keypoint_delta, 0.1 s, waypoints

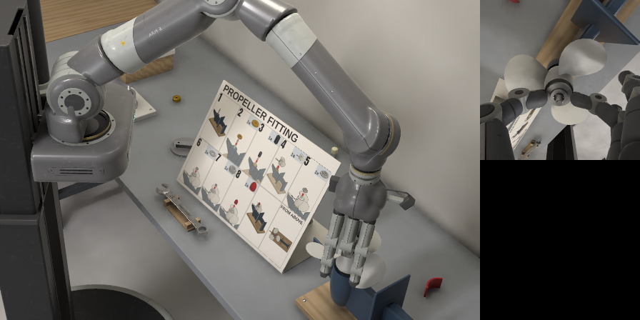R 286 1091 1110, 2 100 -1, -38 0 -92, 31, tips 0 -30 158, 30 95 176, 0 25 160, -30 95 176. Base. Camera 1308, 3 62 78, 100 -5 0

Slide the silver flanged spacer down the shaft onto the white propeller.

R500508500495500486506500513t500506497i500500500m500489495r500501500 B500500500
